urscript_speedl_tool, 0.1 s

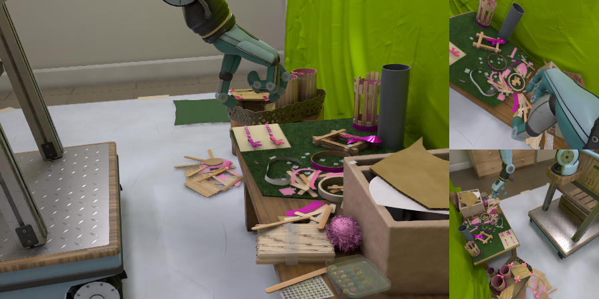R 34 281 854, -1 100 0, 98 1 20, 36, tips 16 11 114, 15 80 111, 6 44 75, -10 40 66, -22 39 60. Camera 458, -2 39 92, 100 5 0

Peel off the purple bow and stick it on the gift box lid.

speedl(in_tool([0.166, 0.024, 0.052, 0.00, 0.00, 0.00]), a=5)
rq_move(192)
set_thumb([0.005, 0.027, -0.008])
set_index([0.002, -0.033, -0.001])
set_middle([0.000, 0.000, 0.000])
set_ring([0.000, 0.000, 0.000])
set_little([0.000, 0.000, 0.000])
